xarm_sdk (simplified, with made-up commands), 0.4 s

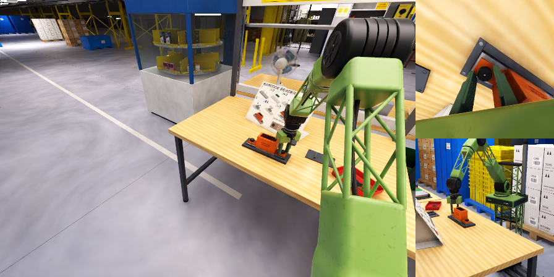R 872 98 36, 0 0 -100, -49 87 0, 35. Base. Camera 22 226 666, 76 29 -58, 35 -93 0
arm.set_servo_cartesian([872.3, 98.3, 35.7, -179.9, 0.0, -150.4])
arm.set_gripper_position(285)
base.move(0.0, 0.0, 0.0)

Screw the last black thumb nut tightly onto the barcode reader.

arm.set_servo_cartesian([871.1, 97.9, 35.7, -179.9, 0.0, -113.9])
base.move(0.0, -0.2, 0.0)
